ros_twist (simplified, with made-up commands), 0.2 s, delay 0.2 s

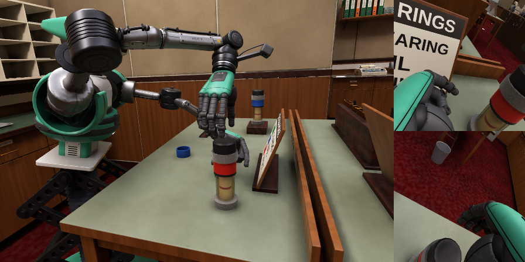R 498 -390 1019, 3 -2 -100, -50 -87 0, 80, tips 15 -1 124, 21 94 126, 4 94 125, -12 95 122, -28 96 107. L 527 -302 886, -31 -80 -51, -93 36 0, 54, tips 15 1 124, 14 -94 126, 6 -43 74, -10 -41 66, -21 -40 59. Base. Camera 383 -944 1171, 8 96 -27, 99 -10 -6

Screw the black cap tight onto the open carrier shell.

right_twist: {linear: {x: -0.004, y: -0.096, z: 0.066}, angular: {x: 0.01, y: 0.01, z: 0.43}}
right_gripper: {position: 0.080}
right_thumb: {thumb_x: 0.000, thumb_y: 0.000, thumb_z: 0.000}
right_index: {index_x: 0.000, index_y: 0.000, index_z: 0.000}
right_middle: {middle_x: 0.000, middle_y: 0.000, middle_z: 0.000}
right_ring: {ring_x: 0.000, ring_y: 0.000, ring_z: 0.000}
right_little: {little_x: 0.000, little_y: 0.000, little_z: 0.000}
left_twist: {linear: {x: 0.000, y: 0.005, z: 0.001}, angular: {x: 0.00, y: 0.00, z: 0.00}}
left_gripper: {position: 0.054}
left_thumb: {thumb_x: 0.000, thumb_y: 0.000, thumb_z: 0.000}
left_index: {index_x: 0.000, index_y: 0.000, index_z: 0.000}
left_middle: {middle_x: 0.000, middle_y: 0.000, middle_z: 0.000}
left_ring: {ring_x: 0.000, ring_y: 0.000, ring_z: 0.000}
left_little: {little_x: 0.000, little_y: 0.000, little_z: 0.000}
cmd_vel: {linear: {x: 0.000, y: 0.000}, angular: {z: 0.00}}
